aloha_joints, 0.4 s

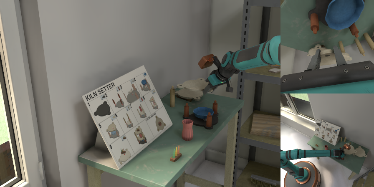R joints 9 -1 114 27 34 -41, 749 -53 127, 60 16 -79, -25 97 1, 36. Camera -683 848 789, 87 -33 -37, -37 -93 -3
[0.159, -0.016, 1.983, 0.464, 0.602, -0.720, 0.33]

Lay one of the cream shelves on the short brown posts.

[0.001, -0.172, 2.158, -0.053, 0.487, 0.097, 0.00]
